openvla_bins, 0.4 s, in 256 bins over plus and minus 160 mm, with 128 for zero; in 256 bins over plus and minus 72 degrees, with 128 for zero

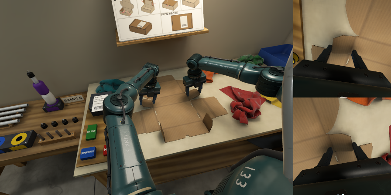R 275 -31 803, 22 67 71, 96 -30 -1, 63. L 5 25 775, -8 72 69, 97 -10 21, 63. Base. Camera 600, -7 -71 -70

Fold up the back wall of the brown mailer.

145 133 137 124 116 141 143 112 138 134 132 141 115 143 128 128 128
